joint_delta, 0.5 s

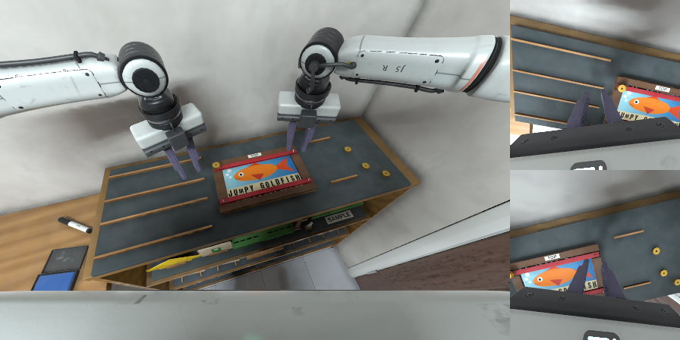R joints 95 27 -100 89 -91 81 -113, 522 -120 80, 11 -2 -99, -10 -100 1, 31. L joints 92 42 -95 107 91 -86 102, 436 171 81, 0 0 -100, 59 -81 -1, 30. Torso joints 320. Base. Head 0 54. Camera 143 0 487, 58 0 -81, 0 -100 0

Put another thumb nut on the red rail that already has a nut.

R494634495409545516223500 L498400494398507512935500 T498 B500500500 E499500
